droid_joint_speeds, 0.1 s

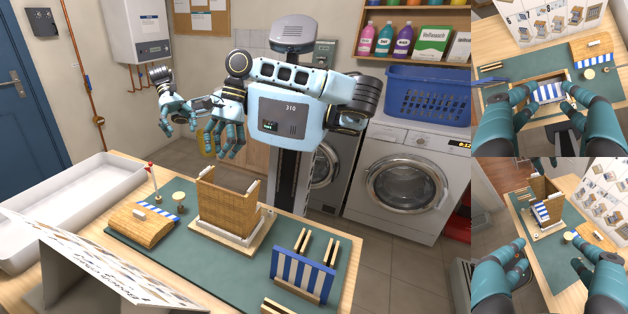R joints 21 66 18 123 -69 91 -109, 402 -251 254, 35 66 -67, 88 -47 0, 68, tips 19 -42 131, 19 42 131, -19 42 131, -19 -42 131. L joints 120 11 -89 81 -83 91 -35, 509 -26 279, 40 -4 -92, -25 -96 -6, 33, tips 19 25 131, 19 -25 131, -19 -25 131, -19 25 131. Torso joints 635. Base. Camera 996 299 600, -75 -43 -50, -50 87 0

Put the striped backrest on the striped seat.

[-0.04, -0.02, 0.02, 0.01, -0.02, 0.00, -0.01, 0.39, 0.000, 0.000, 0.000, 0.000, 0.000, 0.000, 0.000, 0.000, 0.000, 0.000, 0.000, 0.000, -0.09, 0.33, -0.06, -0.03, 0.15, 0.01, -1.09, 0.70, 0.000, 0.000, 0.000, 0.000, 0.000, 0.000, 0.000, 0.000, 0.000, 0.000, 0.000, 0.000, 0.008, 0.000, 0.000, 0.00]
